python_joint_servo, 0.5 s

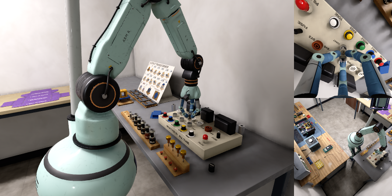R joints -7 21 119 -2 33 -90, 403 53 120, 0 -1 -100, -16 99 0, 14, tips 0 -16 146, 13 8 146, -13 7 146. Torso joints 284. Base. Camera -104 -574 493, 39 86 -33, 90 -43 -5
arm.servo_j([-0.129, 0.370, 2.074, -0.039, 0.576, -1.569])
arm.gripper.move(0.014)
arm.move_thumb(0.000, -0.016, 0.146)
arm.move_index(0.013, 0.008, 0.146)
arm.move_middle(-0.013, 0.007, 0.146)
torso.move(0.284)
base.move(0.000, 0.000, 0.000)

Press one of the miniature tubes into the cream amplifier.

arm.servo_j([-0.134, 0.388, 2.076, -0.044, 0.555, -1.561])
arm.gripper.move(0.000)
arm.move_thumb(0.000, -0.001, 0.138)
arm.move_index(-0.007, -0.004, 0.133)
arm.move_middle(0.008, -0.002, 0.133)
